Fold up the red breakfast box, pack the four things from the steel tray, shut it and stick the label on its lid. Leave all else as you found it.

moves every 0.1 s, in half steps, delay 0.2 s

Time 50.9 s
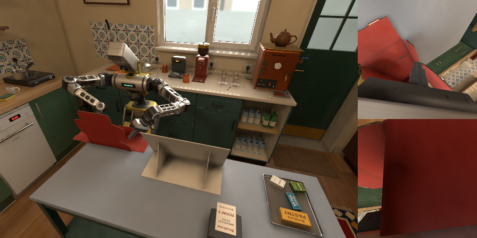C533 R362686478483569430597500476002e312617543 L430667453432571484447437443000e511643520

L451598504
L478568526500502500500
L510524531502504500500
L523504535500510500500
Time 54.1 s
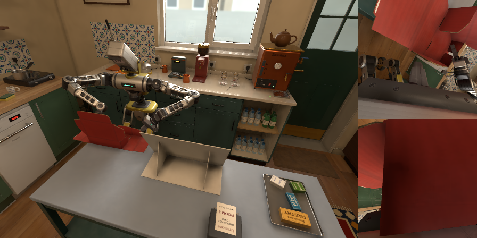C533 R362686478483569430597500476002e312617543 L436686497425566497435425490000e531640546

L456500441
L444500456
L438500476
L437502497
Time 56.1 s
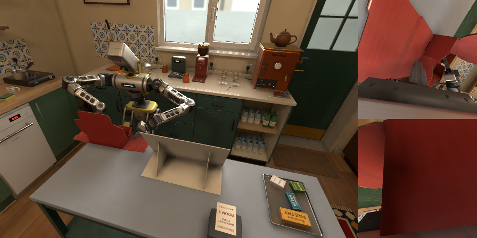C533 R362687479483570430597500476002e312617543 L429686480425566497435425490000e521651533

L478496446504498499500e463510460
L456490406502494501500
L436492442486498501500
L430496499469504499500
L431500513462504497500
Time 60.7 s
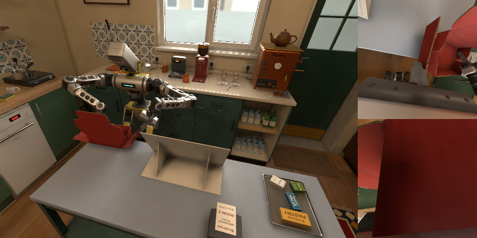C533 R361687479483570431597499474003e311617544 L441670480454587485412457521000e523642533

L425476488492500467500
L440488492493498471500
L458498496493498473510
L465504500494500477507e444474473
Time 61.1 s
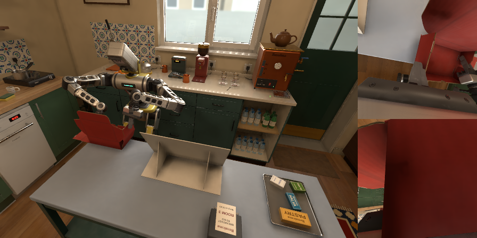C533 R361687479482569430597500475002e312617543 L425662477478595479404484524000e502639512

L466508504496502483516e458470481
L472518503498500490500e470486489
L478528501500500498540e482502494
L488536495500500502526
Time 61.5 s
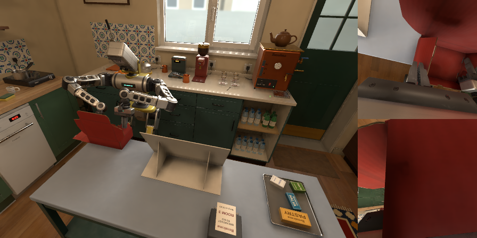C533 R361687479482569430597500475002e312617543 L417663477494597475403500524018e488634506

L497540488499500502519
L502546481494500501500
L501548477490500502497
L500548473486500503500
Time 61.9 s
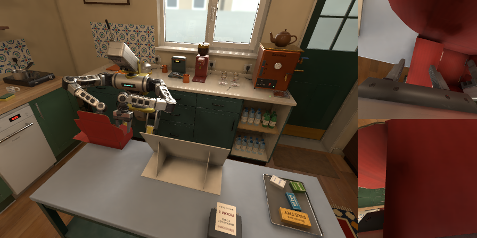C533 R361687479482569430597500475002e312617543 L415670476493596474403500524063e487635505

L497550472483500504489
L497550470479500505500
L501546471479498505492
L503540479482498502500
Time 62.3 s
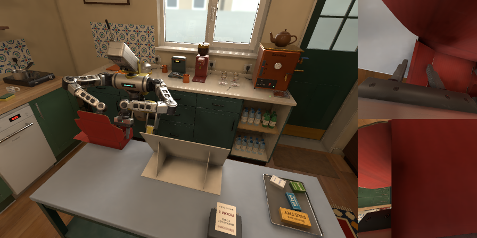C533 R361687479482569430597500476002e312617543 L415680471490592463403500524050e489640506

L503532487486500501491
L502520493492500502500
L501508496496500501492
L501502498
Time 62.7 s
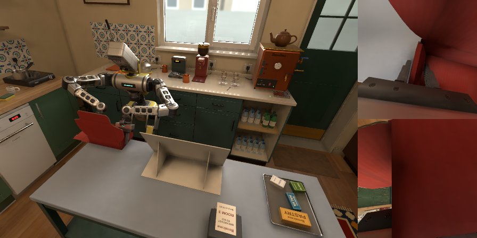C533 R361687479483569430597500476002e312617543 L415688467488587452403500524033e491645508

L503498497500500500490
L505496497502500500490
L501496498500500500492
L503496497500500500492
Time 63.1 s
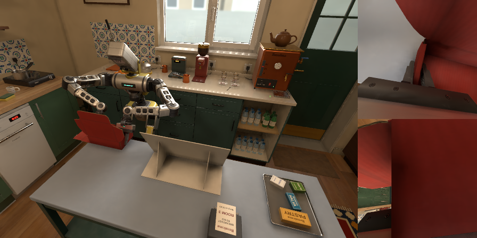C533 R361687479483569430597499476002e312617543 L416688467488586451403500524017e493645509

L498498500500500500495
L498498499500498500495
L496500499500498500500
hold
R500514500499500502528
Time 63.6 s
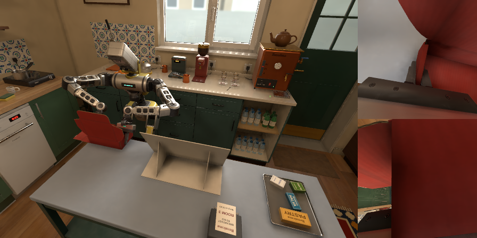C533 R361687479483569429597499476002e311618544 L417687466488587451403500525009e493645509

L497508497493498496500
R502514500499502502500 L499516494486498493500
R510512498 L501524494486496493500
R518502498 L501530494490494492510
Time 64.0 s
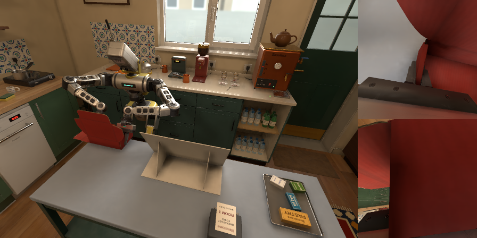C533 R362687479483569430597500476030e311617544 L416688466487585450403501526009e493645509

R515468519 L499532496492494494503
R500430541499502496489 L501532496494494493500
R473424556509502477500 L500534498
R451450568522502455489 L500540498
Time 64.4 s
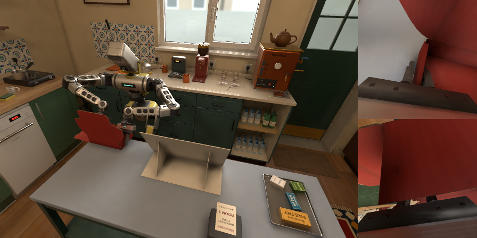C533 R364681482483569430597500476030e313616543 L416688466488584446403502526013e494646509

R436476574530502439500 L500542498
R429494573532502430500
R427520563529500433500
R427546553524498438491 L500536498
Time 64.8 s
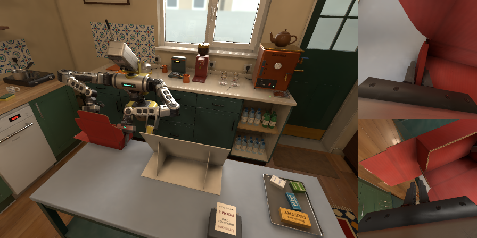C533 R353672497509582443591471472009e294612565 L416689466488583446403503526013e493646509

R427558545521496441500 L500524498
R432554540516498449500 L499514496
R456532523509498469500 L499510496
R485510508503498489500
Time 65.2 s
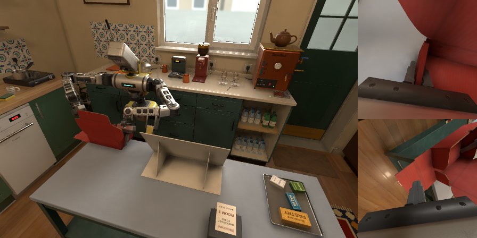C533 R338681509547577458570438465000e281626594 L416689466489584447404503526013e493646509

hold
hold
L499504494495502497500
L496494491496506499487
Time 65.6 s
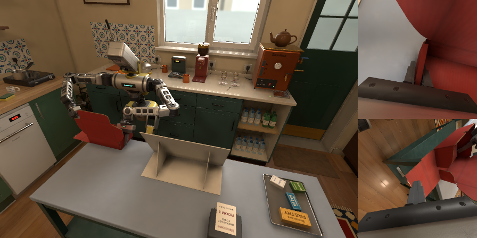C533 R334684511554574460564433464000e281630600 L416688466489584446403504525013e493646509

L496494491496504499500
hold
hold
L503506497
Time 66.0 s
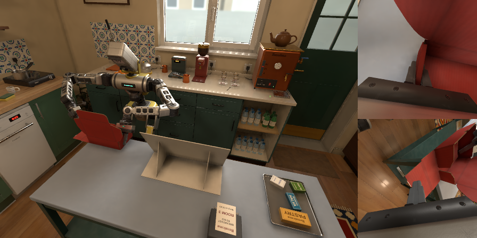C533 R334684511554574460565433464000e281630600 L415687465486583446404503529009e493645509

L503512497
L503520497
L503526497
L503530497496496493510
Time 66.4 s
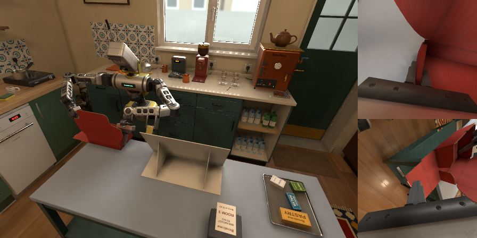C533 R334684511554574460565433464000e281629600 L415688465485583446404502529009e494645509

L503532497496496493503
L503530497
L503536497
L503542497
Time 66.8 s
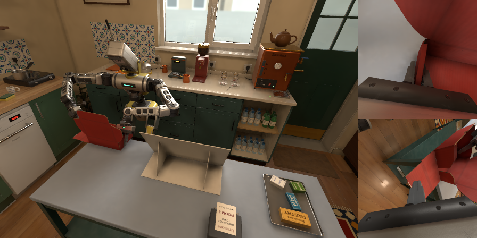C533 R334684512554574460565433464000e281629600 L415689465486583447404503529013e493646509

L503544497
L503544497
hold
L503542497
L503528497
R499502496 L503516497
L503514497
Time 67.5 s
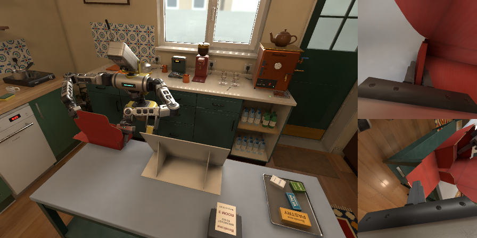C533 R334684512554574460565433464000e281629600 L415689465486583446404503529013e493646509

hold
L501514498
hold
L501514498
L503508497494498493500
L505504497493498489500
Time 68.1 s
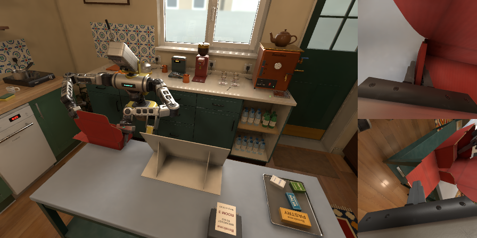C533 R334684511554574460565433464000e281630600 L415689465487584447404503529013e493646509

L505514497
L503526497
L503538497
L504548499497498497500
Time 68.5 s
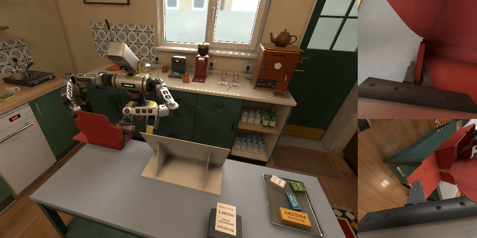C533 R334684511554574460565433464000e281630600 L416688465490583446405507529014e492645508

L504548499
L504548499
hold
hold
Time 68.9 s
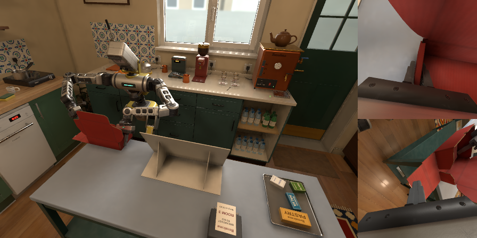C533 R334684512554574460565433464000e281629600 L416689464489583445405507529014e492645509

hold
L503550497
L503554497
L503558497
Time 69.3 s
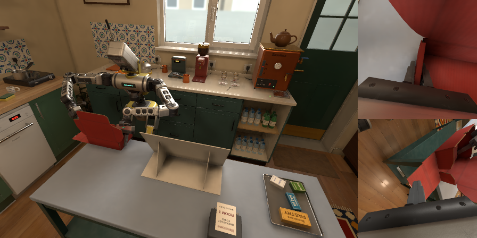C533 R334684512554574460565433464000e281629600 L416689465489584446405506530014e492645509

L503560497
L503562497
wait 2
L504544493488496495500
L506530490484494496493
L506528490484494496493
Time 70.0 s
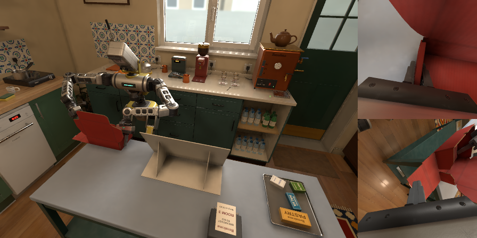C533 R334684512554574460565433464000e281629600 L416689465489584447405507530014e492646509

L506530492486494495486
hold
hold
L505532495
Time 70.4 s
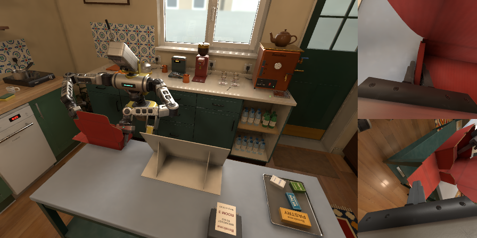C533 R334684512554574460565433464000e281630600 L416689464489583445405507529014e492645509

L505534495
L505544495
L507554494
L507556494
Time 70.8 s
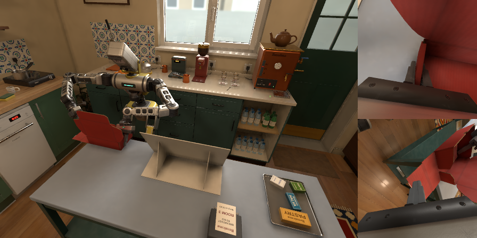C533 R334683512554574460565433464000e281629600 L416689464489583445404506528011e492646509

hold
hold
hold
L507558494490498492507
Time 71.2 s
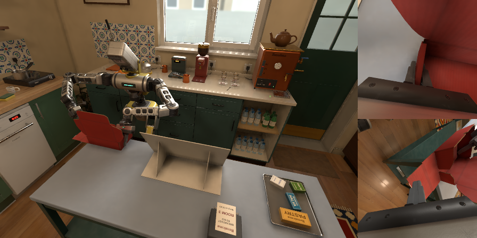C533 R334683512554574460565433464000e281629600 L416689464489583445404506528011e492646509

L507560494
L507562494
L505564495
L505568495
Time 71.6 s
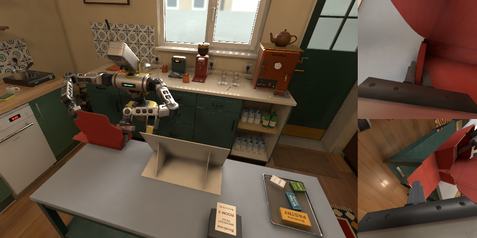C533 R334684512554574460565433464000e281629600 L416689464489582444404506528012e492646509

L505570495
L499506494502500500500
hold
hold
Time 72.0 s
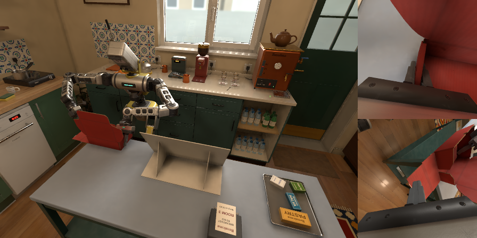C533 R334683512554574460565433464000e281629600 L416689464489583445404506528012e492646509

L504508501
hold
L504510499495500497510
L503514497491498498504
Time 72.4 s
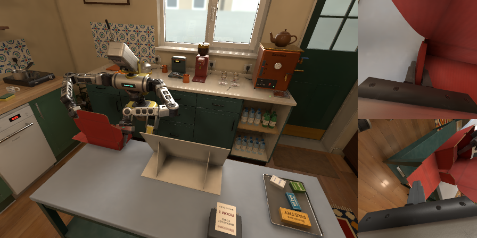C533 R334684511554574460565433464000e281630600 L415689464488583446404505529011e492645509

L503520495489498497500
L502532500
L502544501496500499500
L503552503
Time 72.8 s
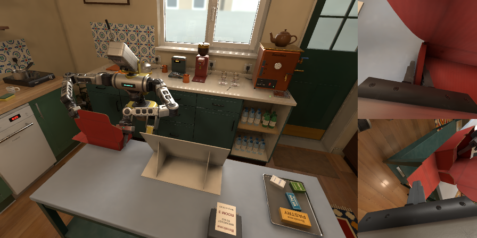C533 R334684512554574460565433464000e281629600 L415688463489581442404506528015e492645509

L503558503
hold
L504556501
hold
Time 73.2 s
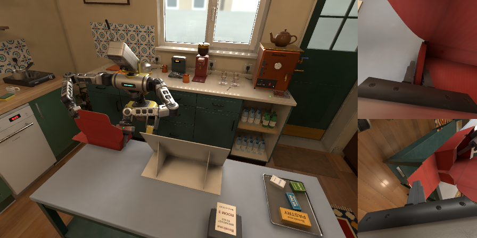C533 R334684512554574460565433464000e281629600 L415689463488581443404506528015e492646509

hold
L502538500494498501500
R498506499 L500522500497498505500
R490524517500506500500 L498512499496498507500
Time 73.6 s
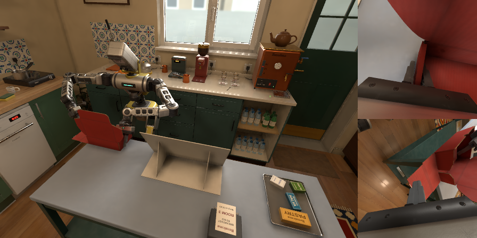C533 R334684512554574460565433464000e281629600 L415689463488583445404505528015e492646509

R482546535500510500500 L500506498495498505485
R490566525500508500500
R507574504 L504508499
R534558489 L521508501
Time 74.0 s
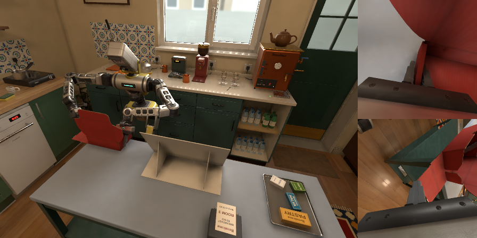C533 R332691516552574457563433461000e281631605 L415689463486584447404502528015e493646509

R558528484 L536510505
R548482486 L530510503498502500500
R524446490500498502500
R515430486498494507500e500476492 Le503506503
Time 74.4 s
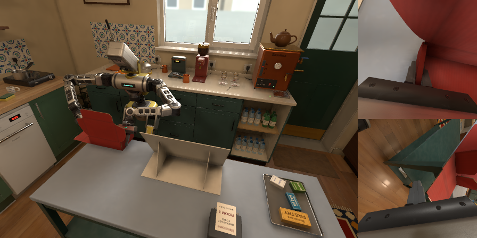C533 R340700514552574458563433461000e281633598 L419688464486583446404501527009e496645510

R520430483495488514500e503470479
R523428478495484522500
R522430472497484530500
R530432462500484533500
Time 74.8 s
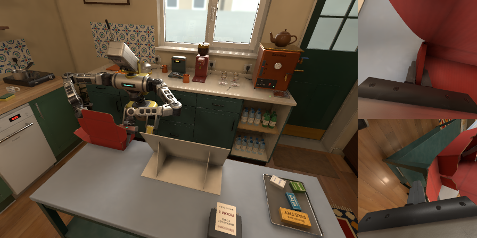C533 R344685511549577459570437466000e281628595 L420688464486583446404501527009e497645511

R533438457502488533500
R521462470501494520500
R508488490
R500500498
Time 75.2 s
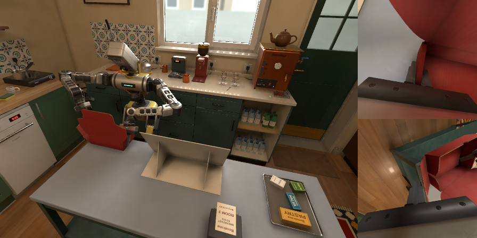C533 R350671504534586463586455474000e285619581 L420688464485583446404501527009e498645511

hold
hold
hold
R522482472506498517500
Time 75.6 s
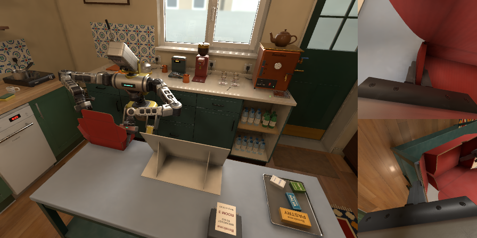C533 R350670503533587463586456474000e286617579 L420688464486583446404501528009e498645511

R542464446511496534500
R557462440511498536500e586430390
R558474451510500533500e590440408 L502510501
R547486466507500529500
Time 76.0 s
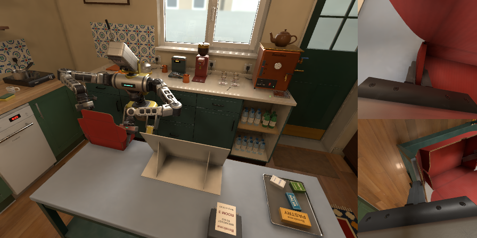C533 R356665496519593468592472474000e292611567 L420688464486583446404501527009e498645511

R535496477507500527510
R531504484506500523507
R532508488504500517524
R526516489502500510500
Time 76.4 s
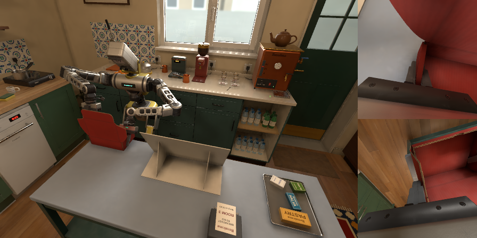C533 R366663489499597474596494473009e310601551 L420688464486583446404501527009e498645511

R520524489500500502536
R510534489
R499542488498498499512
R490546484494500501500
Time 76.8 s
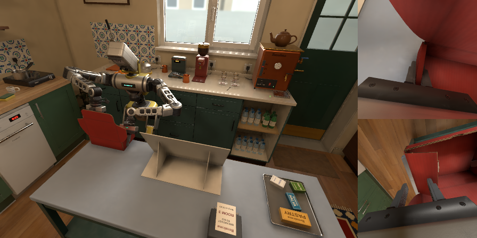C533 R371666487492597476596501473050e319601545 L420688464486583446404501527009e498645511

R487548483488500503500
R489548480484500504500
R490548478483500506488e506510492
R490548478481502507500
